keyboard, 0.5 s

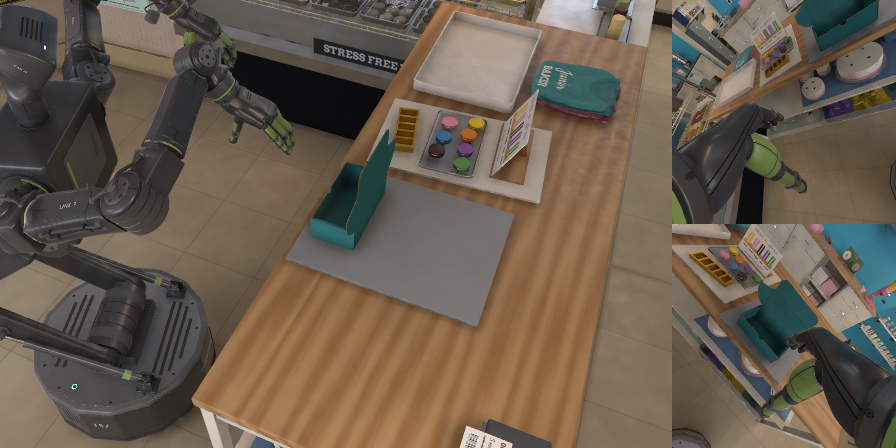R -147 873 1011, 0 100 0, 100 0 -8, 96, tips 15 -12 123, 21 106 124, 4 106 125, -13 107 122, -28 104 102. L -315 928 1376, 0 100 0, -100 0 8, 96, tips 15 12 123, 21 -106 124, 4 -106 125, -13 -107 122, -28 -104 102. Base. Camera 1114, 1 75 67, 100 -1 0

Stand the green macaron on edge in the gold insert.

L> x22 index -5 0 0 middle 1 61 -38 ring 2 66 -33 little 6 55 -4
